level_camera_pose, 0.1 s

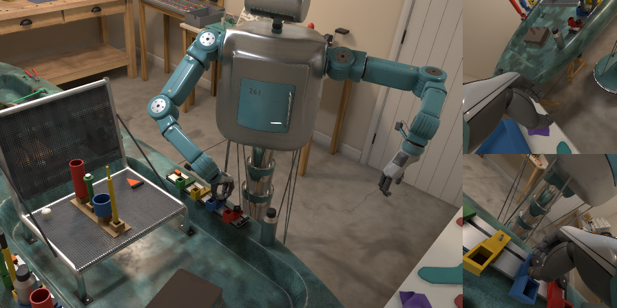R 29 1035 1261, 0 100 0, 73 0 69, 24, tips 15 24 124, 24 63 125, 6 63 126. L 567 818 1092, 25 95 19, 75 -31 58, 40, tips 15 -19 124, 24 -74 125, 6 -74 126. Base. Camera 1066, 4 55 83, 100 -6 0
R507759565500600500573500569024t500500500i500500500m500500500 L642705523525595519575469558040t500500500i500500500m500500500 B500500500

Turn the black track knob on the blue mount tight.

R507759565500600500596500526006t502511498i499494498m500496498 Lt500499500m500501500
